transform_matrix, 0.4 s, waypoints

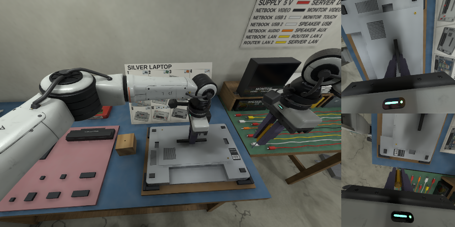R 398 -315 963, 0 0 -100, 100 5 0, 17. L 449 -91 881, 0 0 -100, 100 5 0, 11. Base. Head 0 45. Camera 151 0 1335, 71 0 -71, 0 -100 0
right matrix: -0.054 0.999 0.000 0.398 0.999 0.054 0.002 -0.315 0.002 0.000 -1.000 0.963; gripper: 0.017
left matrix: -0.054 0.999 0.000 0.449 0.999 0.054 0.000 -0.091 0.000 0.000 -1.000 0.881; gripper: 0.011
base: 0.000 0.000 0.000
head: -0.001 0.785

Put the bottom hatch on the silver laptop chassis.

right gripper: 0.000
left matrix: -0.054 0.999 0.000 0.450 0.999 0.054 -0.001 -0.092 -0.001 0.000 -1.000 0.881; gripper: 0.000
